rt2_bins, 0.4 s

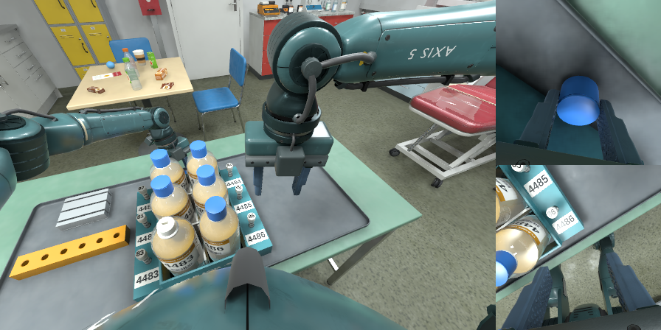R 322 -52 264, 0 0 -100, 1 -100 0, 56. L 559 219 35, -17 -21 -96, 78 -63 0, 39. Base. Head 0 45. Camera 111 0 530, 71 0 -71, 0 -100 0

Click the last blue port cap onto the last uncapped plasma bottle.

0 128 128 128 128 128 128 125 128 128 190 128 128 128 188 128 128 128 128 128
